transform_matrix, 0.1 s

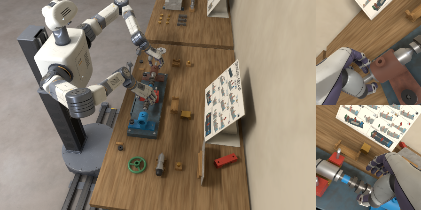R 489 -96 148, 0 16 -99, 100 -1 0, 61, tips 15 9 124, 21 84 125, 4 85 125, -13 84 122, -27 87 109. L 492 252 98, 0 5 -100, -100 0 0, 30, tips 15 -24 124, 24 -70 125, 6 -69 125, -10 -40 66, -21 -39 59. Base. Camera 691 -1041 1145, -10 67 -74, 99 14 0
right matrix: 0.008 1.000 0.003 0.489 0.987 -0.009 0.161 -0.096 0.161 0.001 -0.987 0.148; gripper: 0.061; thumb: 0.015 0.009 0.124; index: 0.021 0.084 0.125; middle: 0.004 0.085 0.125; ring: -0.013 0.084 0.122; little: -0.027 0.087 0.109
left matrix: -0.001 -1.000 0.002 0.492 -0.999 0.001 0.054 0.252 -0.054 -0.002 -0.999 0.098; gripper: 0.030; thumb: 0.015 -0.024 0.124; index: 0.024 -0.070 0.125; middle: 0.006 -0.069 0.125; ring: -0.010 -0.040 0.066; little: -0.021 -0.039 0.059
base: 0.000 0.000 0.000

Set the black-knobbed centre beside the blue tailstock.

right thumb: 0.015 0.008 0.124; index: 0.021 0.085 0.125; middle: 0.004 0.084 0.125; ring: -0.013 0.085 0.122
left matrix: -0.005 -1.000 0.002 0.493 -0.999 0.005 0.053 0.250 -0.053 -0.002 -0.999 0.123; index: 0.023 -0.070 0.125
